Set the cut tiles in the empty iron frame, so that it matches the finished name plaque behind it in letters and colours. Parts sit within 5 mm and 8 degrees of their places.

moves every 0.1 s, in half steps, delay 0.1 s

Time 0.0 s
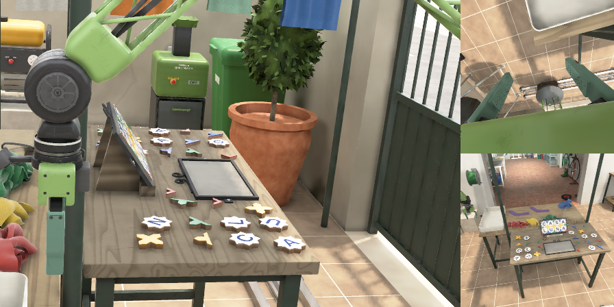C517 R445615486500600500479500598104e531476502

hold
R512494500
R530482503
R550466505
R564458506
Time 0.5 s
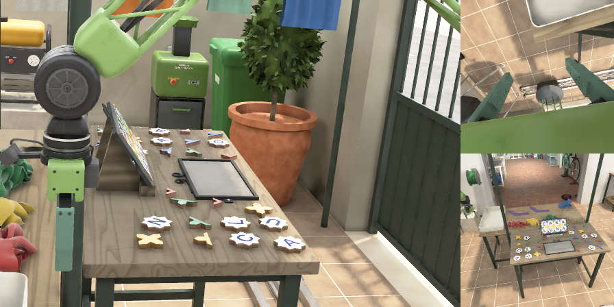C517 R449612487500600500479500598104e533473502

R576454506
R584448508
R588444510
R588446510
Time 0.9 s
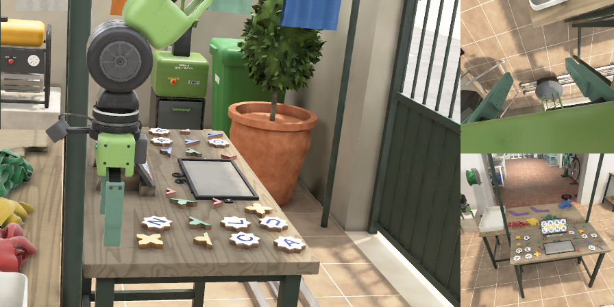C517 R467602488499600500479500598104e545458503

R587446508
R587446508
R587446508
R587446508
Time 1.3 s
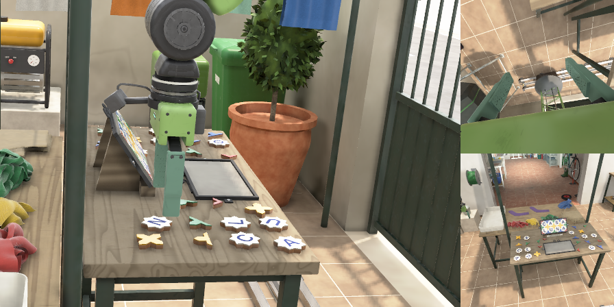C517 R488588490499600500479500598104e565439506

R582448509
R575452508
R559464504
R542474503
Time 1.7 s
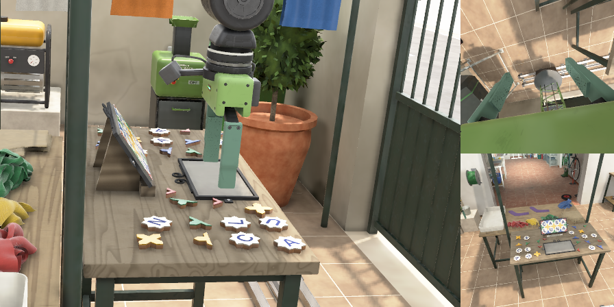C517 R503579492499600500479500598104e577430507

R524486502
hold
hold
hold
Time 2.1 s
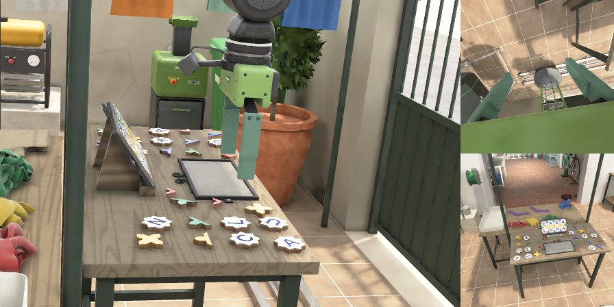C517 R508576492500600500479500598104e582426508

R500498500
hold
R500498500
R500498500
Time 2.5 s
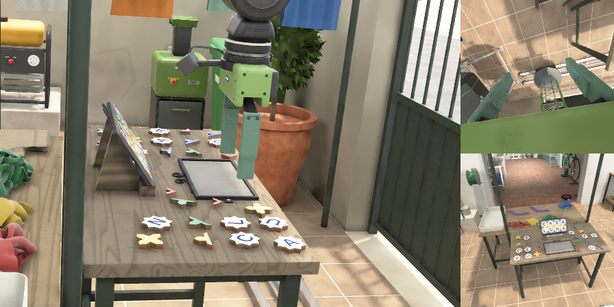C517 R508576492500600500479500598104e582426508

hold
hold
B500500499
B500497493
B500492483
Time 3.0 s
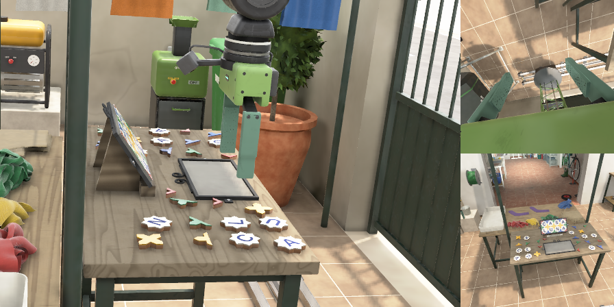C517 R507576493500600500479500598104e582426508

B500487471
B500482459
B501477449
B503473441
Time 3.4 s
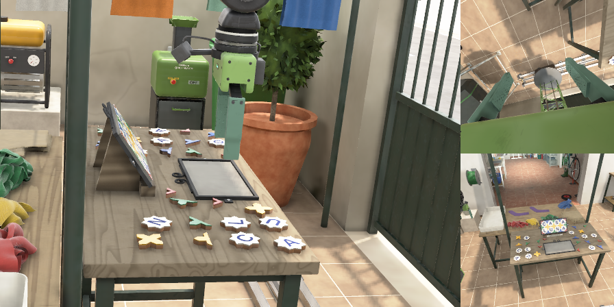C517 R503576517500600500489500599104e580426522

B504469434
B505467429
B508466425
B511466423
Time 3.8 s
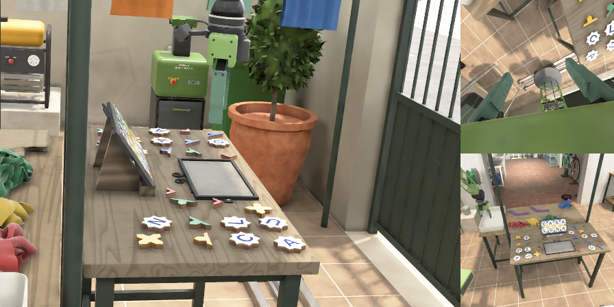C517 R500576577500600500513500599104e576426567

B512466424
B513467426
B515470429
B515474435
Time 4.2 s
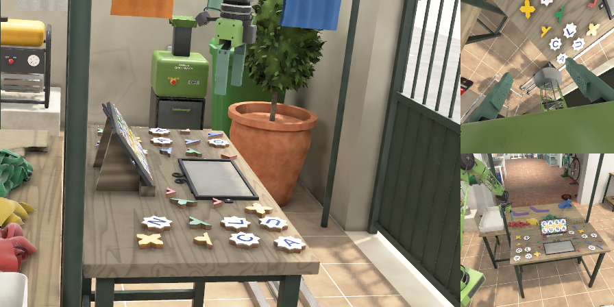C517 R507576633500600500535500594104e579426606

B514478443
B513483451
B511487461
B507490472
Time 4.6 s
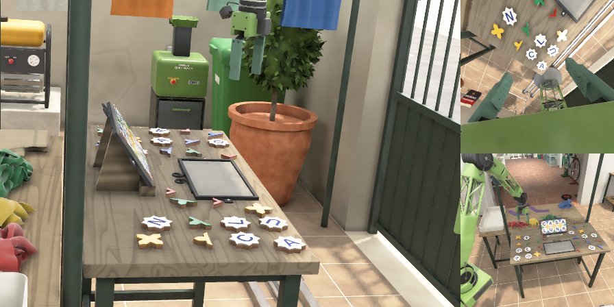C517 R516576666500600500548500588104e583426627

B504494483
hold
hold
hold
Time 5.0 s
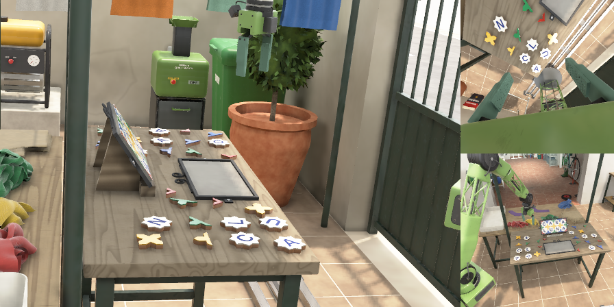C517 R519576675500600500552500586104e585426636

hold
hold
hold
hold
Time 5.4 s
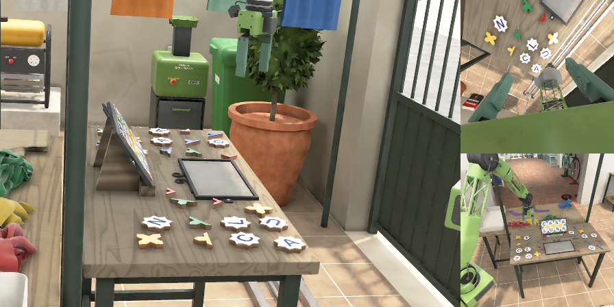C517 R519576675500600500552500586104e585426636

R500502500
R500506500e500506500
R500514500e500516500
R500524500e500526500
